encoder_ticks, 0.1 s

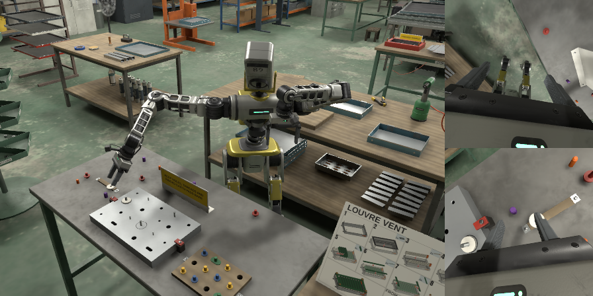R joints 78 110 -96 94 -120 53 65, 275 -715 76, 23 -53 -82, -91 -41 0, 60. L joints 124 18 -95 89 122 -97 71, 402 35 312, 0 0 -100, 0 -100 0, 110. Torso joints 404. Base. Camera 1717 -329 1051, -86 8 -50, 9 100 0
2933,3298,956,3119,680,2650,2793,60,3455,2258,968,3055,3434,948,2851,110,404,0,0,2048

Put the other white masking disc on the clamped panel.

2915,3315,900,3084,687,2561,2782,60,3455,2258,967,3055,3433,948,2850,110,404,0,0,2048
